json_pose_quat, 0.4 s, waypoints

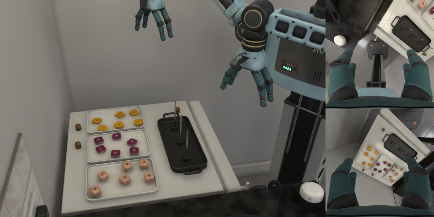R 364 -455 390, 0 0 -100, 0 100 0, 112, tips 19 -66 131, 19 66 131, -19 66 131, -19 -66 131. L 407 -34 333, 0 0 -100, 0 -100 0, 112, tips 19 66 131, 19 -66 131, -19 -66 131, -19 66 131. Base. Camera 1163 384 837, -59 -59 -56, -70 71 -1
{"right": {"position": [0.364, -0.455, 0.390], "rotation": [0.000, 0.000, 1.000, -0.002], "gripper": 0.112, "thumb": [0.019, -0.066, 0.131], "index": [0.019, 0.066, 0.131], "middle": [-0.019, 0.066, 0.131], "ring": [-0.019, -0.066, 0.131]}, "left": {"position": [0.407, -0.034, 0.333], "rotation": [0.001, 1.000, 0.000, 0.000], "gripper": 0.112, "thumb": [0.019, 0.066, 0.131], "index": [0.019, -0.066, 0.131], "middle": [-0.019, -0.066, 0.131], "ring": [-0.019, 0.066, 0.131]}, "base": [0.000, 0.000, 0.000]}

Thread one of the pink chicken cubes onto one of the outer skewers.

{"right": {"position": [0.368, -0.462, 0.386], "rotation": [-0.001, 0.000, 1.000, 0.001]}, "left": {"position": [0.411, -0.041, 0.331], "rotation": [-0.001, 1.000, 0.000, -0.001]}, "base": [0.000, 0.001, 0.000]}
